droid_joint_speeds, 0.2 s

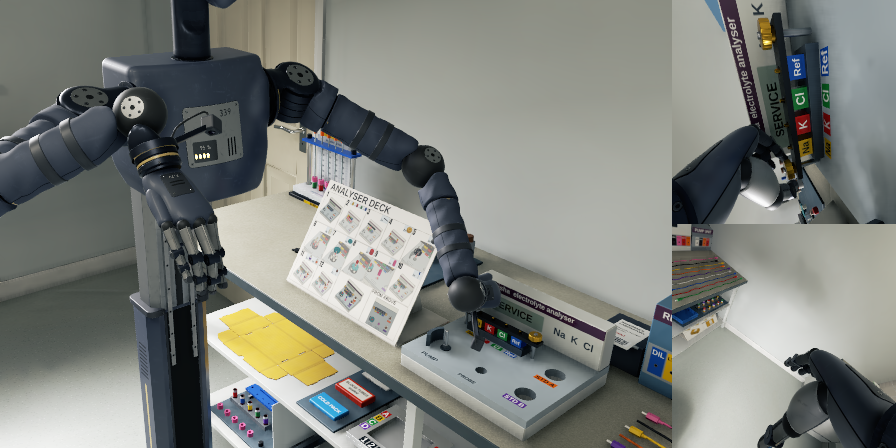R joints 68 61 -46 126 64 -95 53, 486 -257 459, 0 0 -100, 100 0 0, 96, tips 15 -12 123, 21 106 124, 4 106 125, -13 107 122, -28 104 102. L joints 55 42 -96 64 43 -109 81, 401 492 109, -78 31 -54, -37 -93 0, 16, tips 15 -24 124, 15 -68 126, 6 -43 74, -10 -40 66, -21 -39 59. Torso joints 917. Base. Camera 1268 -689 894, -69 61 -39, 65 76 3

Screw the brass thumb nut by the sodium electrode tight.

[0.00, 0.00, 0.00, 0.00, 0.00, 0.00, 0.00, 0.00, 0.000, 0.000, 0.000, 0.000, 0.000, 0.000, 0.000, 0.000, 0.000, 0.000, 0.000, 0.000, 0.000, 0.000, 0.000, 0.00, 0.00, 0.00, -0.01, 0.00, 0.00, 0.00, 0.87, -0.005, -0.015, 0.000, 0.000, -0.011, 0.001, 0.000, 0.000, 0.000, 0.000, 0.000, 0.000, 0.000, 0.000, 0.000, 0.000, 0.000, 0.000, 0.00]
